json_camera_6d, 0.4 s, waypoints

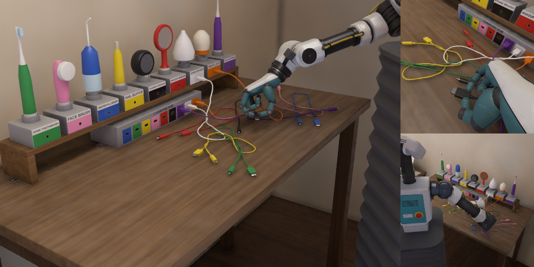R 163 -44 1421, -3 100 -8, -100 -2 9, 5, tips 17 33 107, 18 60 109, 7 45 62, -10 42 56, -22 42 51. Base. Camera 533, -1 -93 -38
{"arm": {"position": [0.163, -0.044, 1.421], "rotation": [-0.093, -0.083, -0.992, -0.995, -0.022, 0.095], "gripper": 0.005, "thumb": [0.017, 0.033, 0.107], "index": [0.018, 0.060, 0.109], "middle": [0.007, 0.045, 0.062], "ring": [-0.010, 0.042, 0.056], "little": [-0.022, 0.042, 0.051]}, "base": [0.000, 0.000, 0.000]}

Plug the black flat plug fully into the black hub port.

{"arm": {"position": [0.158, -0.065, 1.441], "rotation": [-0.442, -0.127, -0.888, -0.872, -0.171, 0.459], "gripper": 0.000, "thumb": [0.019, 0.049, 0.097], "index": [0.022, 0.042, 0.098], "middle": [0.007, 0.045, 0.063], "ring": [-0.011, 0.043, 0.055], "little": [-0.022, 0.042, 0.051]}, "base": [0.000, 0.000, 0.000]}
